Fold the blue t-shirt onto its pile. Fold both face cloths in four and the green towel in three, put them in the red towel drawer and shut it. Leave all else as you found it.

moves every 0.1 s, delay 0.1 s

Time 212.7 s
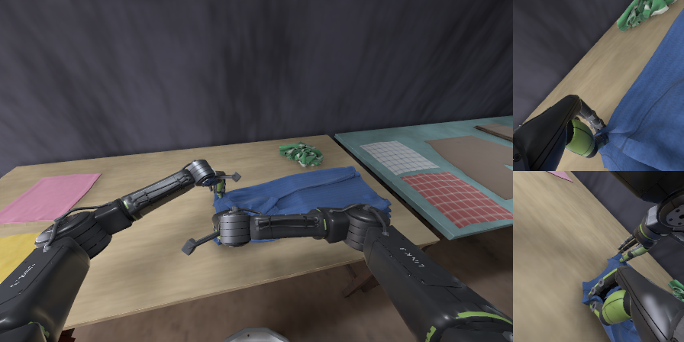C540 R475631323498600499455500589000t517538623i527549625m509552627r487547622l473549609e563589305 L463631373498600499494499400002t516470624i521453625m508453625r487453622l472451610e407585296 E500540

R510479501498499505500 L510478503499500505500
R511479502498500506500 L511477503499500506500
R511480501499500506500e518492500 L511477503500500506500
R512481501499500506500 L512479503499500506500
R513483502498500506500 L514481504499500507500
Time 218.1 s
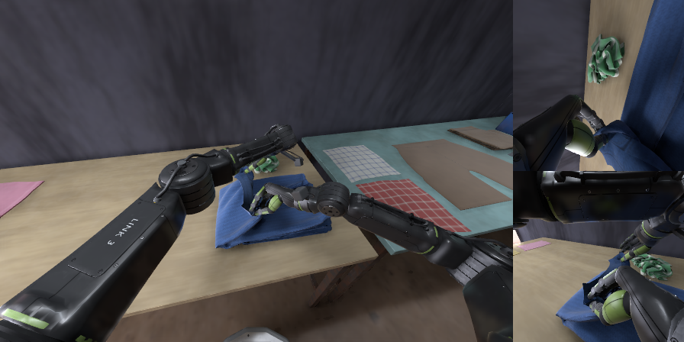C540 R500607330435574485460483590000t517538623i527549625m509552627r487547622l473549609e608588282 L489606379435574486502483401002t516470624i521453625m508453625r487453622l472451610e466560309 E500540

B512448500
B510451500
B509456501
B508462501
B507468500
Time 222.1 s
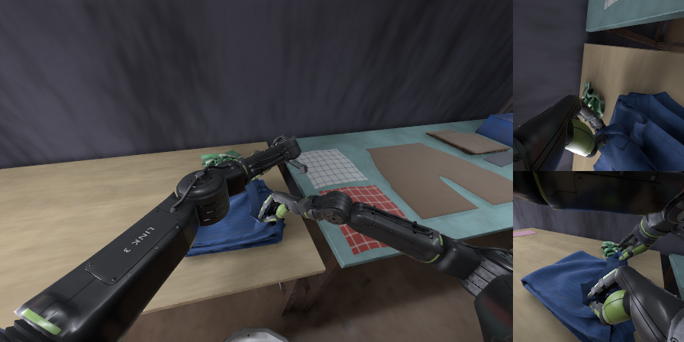C540 R506618332439578487460484590000t517538623i527549625m509552627r487547622l473549609e611591278 L494615380438577487502486401002t516470624i521453625m508453625r487453622l472451610e471566308 E500540

R485499496 L485499496 B502487500
R485499495 L485499496 B503486500
R485499495 L484498496 B503485500
R484499496 L483498496 B503485500
R484499496 L483499496 B503485500
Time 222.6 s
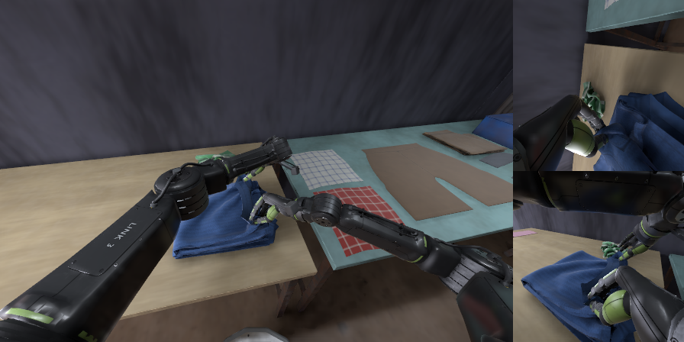C540 R499618330439578487460484590000t517538623i527549625m509552627r487547622l473549609e605595281 L486615378438577487502485401002t516470624i521453625m508453625r487453622l472451610e459566310 E500540

R483499495 L483499496 B504485500
R484499495 L483498496 B504485500
R486499496 L485498497 B503486500
R486499496 L486499497 B502487500
R487499495 L486499496e487498501 B502488500
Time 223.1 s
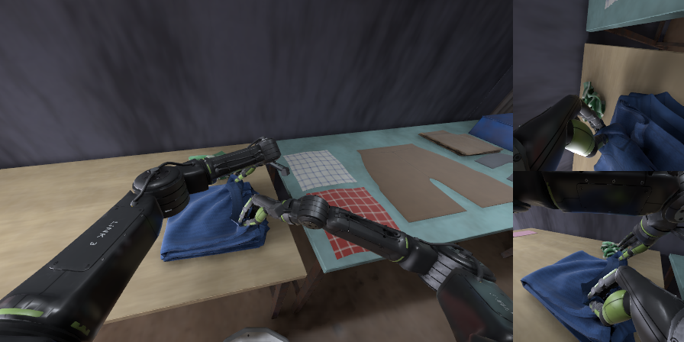C540 R490618328439578487460484590000t517538623i527549625m509552627r487547622l473549609e599599284 L478615377438577487502485401002t516470624i521453625m508453625r487453622l472451610e449567311 E500540

R488499495 L487499497e489497501 B502489500
R490499497 L490498498 B502491500
R493499498e495499504 L492499498 B502493500
R494498498 L494498498 B502495500
R495499498 L495499499 B501496501
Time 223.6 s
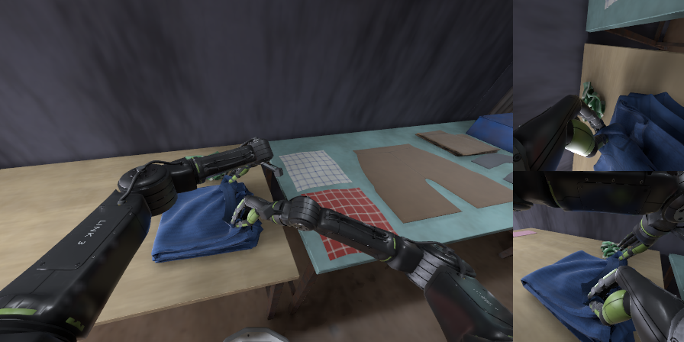C540 R486618327439578487460484590000t517538623i527549625m509552627r487547622l473549609e595600286 L473615375438577487502485401002t516470624i521453625m508453625r487453622l472451610e443566311 E500540

hold
L499498499501500500500
hold
hold
hold
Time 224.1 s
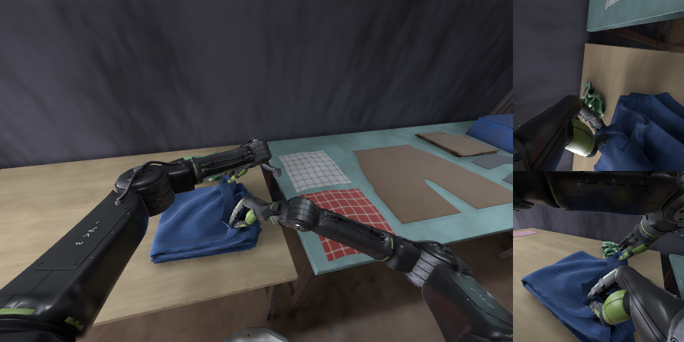C540 R485618327439578487460484590000t517538623i527549625m509552627r487547622l473549609e594600286 L472615375438577488502486401002t516470624i521453625m508453625r487453622l472451610e443566311 E500540

hold
hold
R499498499500500502500 L499498499500500502500
R499497499499500504500 L499497499500500504500
R499497498499500506500 L500497499499500506500
R499495498499500508500 L500497499499499508500
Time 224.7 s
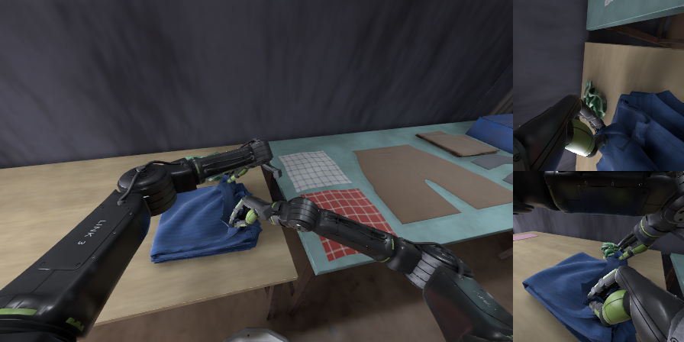C540 R485617327435575486461483591000t517538623i527549625m509552627r487547622l473549609e595601284 L472615375433573487503485401002t516470624i521453625m508453625r487453622l472451610e445566311 E500540

R499494498498500510500 L500496499499499510500
R499494499497500512500 L499495499499499511500
R499494499497500512500 L500495498499500512500
R498494499497500512500 L500495498499500512500
R498494498497500512500 L499495499499499512500
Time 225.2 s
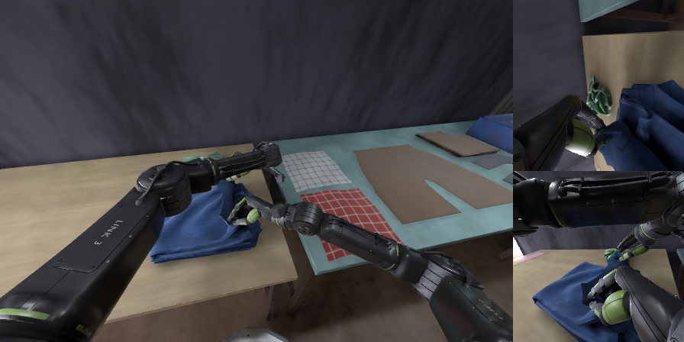C540 R483613327419556483466479592000t517538623i527549625m509552627r487547622l473549609e597604280 L472612375419556484508484402002t516470624i521453625m508453625r487453622l472451610e455566311 E500540

R498494498498500512500 L498495499499499512500
R498494498498500512500 L499496499499500512500
R497495498497500512500 L499496499499500512500e521510494
R497495498498500511500 L499497498499499511500
R497495498498500509500 L498497498499499509500
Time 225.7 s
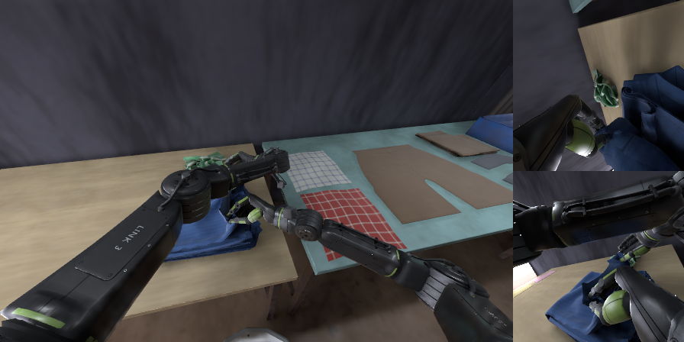C540 R482610327410538481471476593000t517538623i527549625m509552627r487547622l473549609e598605277 L471610375409538481513484402002t516470624i521453625m508453625r487453622l472451610e466569308 E500540

R498496499498500507500 L498497499499500507500
R499497499499500505500 L498497499499500505500
hold
hold
R498499498
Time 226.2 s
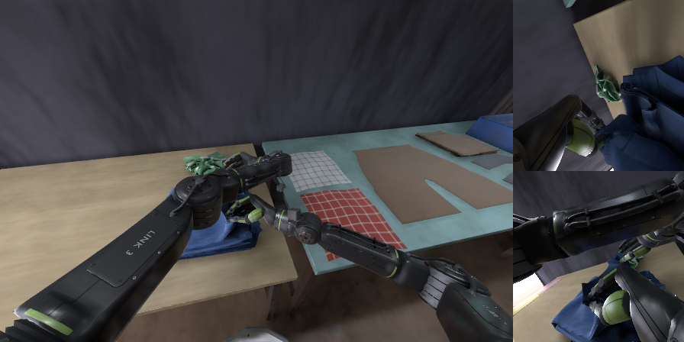C540 R482609327407531481473475593000t517538623i527549625m509552627r487547622l473549609e599604278 L471609375407531480515483403001t516470624i521453625m508453625r487453622l472451610e470570307 E500540

hold
Rt502528487 Lt503466486
Rt501517493i493494497m496494496r499507501l498507501 Lt502475491i499507496m497501497r499493501l499495501
Rt499496500i495511501m496509498r499520502l497518502 Lt500496498i500487501m497487500r499484501l498482501
Rt499480502i496524501m497519499r500526501l499524501 Lt499512501i500476502m498477501r500474501l499475500
Rt500477502i498523500m498522499r501517499l501520499 Lt499518501i499474500m498476501r500481500l502477499
